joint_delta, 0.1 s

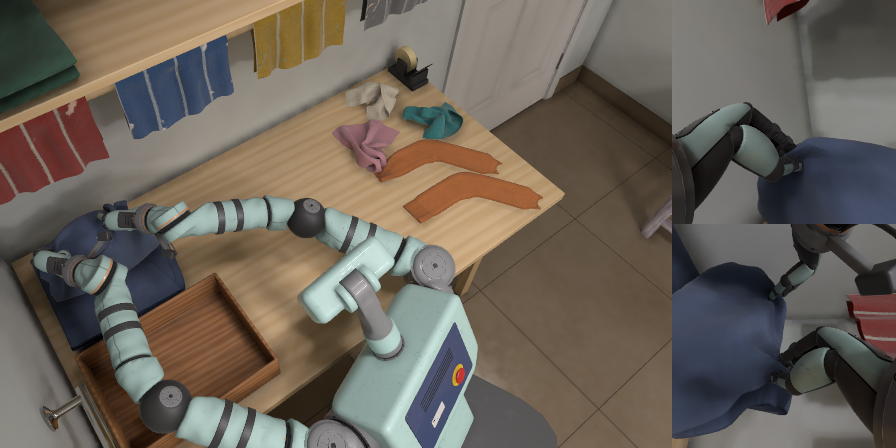R joints 130 21 -64 43 58 -63 24, 828 58 1003, 69 -28 -66, 63 69 36, 3, tips 13 34 103, 18 49 107, 4 50 105. L joints 133 53 -95 58 64 -52 120, 886 200 1001, 69 -29 -66, -66 -62 -42, 4, tips 12 -20 104, 17 -35 103, 4 -37 105. Torso joints 41. Base. Camera 45 431 2052, 28 -49 -83, -86 -51 2

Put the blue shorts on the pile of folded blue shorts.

R492504517524535458521497t504529484i497474487m500489494 L505519500532549461469496t505464485i497518488m501510494
